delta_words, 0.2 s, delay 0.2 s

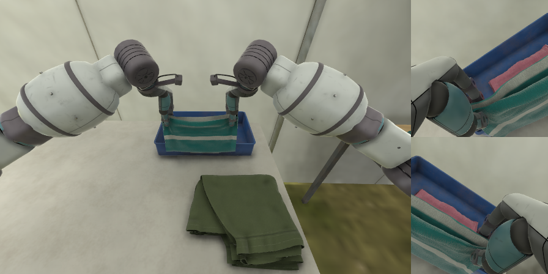R 100 345 529, 0 100 -5, 1 5 100, 4, tips 23 47 152, 29 72 154, 6 71 153. L -146 346 530, 0 100 -6, 0 -6 -100, 2, tips 22 -47 153, 30 -70 154, 6 -70 153. Base. Head 0 39. Camera 556, 0 63 78, 100 0 0

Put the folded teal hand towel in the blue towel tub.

R down 24 away 22 tipnear 4 close 4t501521491i500487496m501495498 L down 25 away 21 tipnear 4 close 2t502477491i499514494m501503498
